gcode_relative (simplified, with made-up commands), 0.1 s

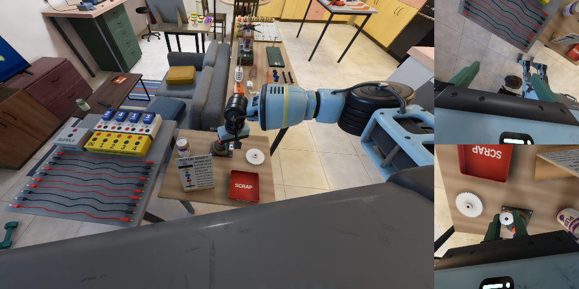R 504 -129 135, -1 0 -100, -12 99 0, 26. L 309 430 510, 0 0 -100, 0 -100 0, 110. Base. Head -9 55. Camera 171 -12 652, 56 -9 -82, -16 -99 0

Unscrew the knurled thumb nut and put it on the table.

T1 G91 G1 X-6.2 Y-2.3 Z-20.8 A0.0 B0.0 C-4.9 S13.9
